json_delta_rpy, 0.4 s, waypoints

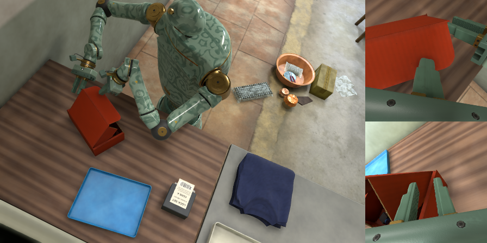R 582 -160 140, 73 53 -42, 44 -85 -30, 25. L 498 -59 205, 54 -27 -79, -45 -89 0, 0. Base. Camera 746 609 1226, -41 -30 -86, -80 58 18

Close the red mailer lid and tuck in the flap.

{"right": {"position": {"x": 22.7, "y": -2.2, "z": 1.3}, "rotation": {"roll": 3.5, "pitch": 7.5, "yaw": 9.5}, "grip": 0.27}, "left": {"position": {"x": 0.4, "y": 0.0, "z": -0.9}, "grip": 0.04}, "base": {"forward": -0.1, "left": -0.1, "turn_left": 0.0}}
